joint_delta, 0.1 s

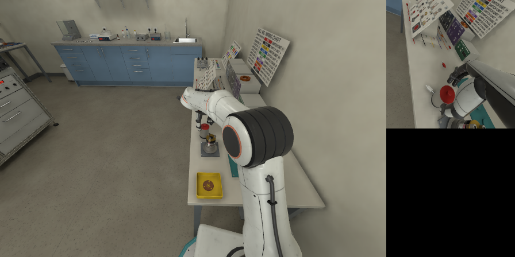R joints -31 28 87 -59 65 69, 689 253 97, 1 0 -100, 83 -55 1, 70, tips 22 21 177, 33 111 178, 9 112 178, -14 57 94, -30 56 85. Torso joints 459. Camera 23 176 682, 72 17 -68, 23 -97 0

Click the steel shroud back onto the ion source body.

R499509516495479528492t499504500i500495500m500495500r500500500l500500499
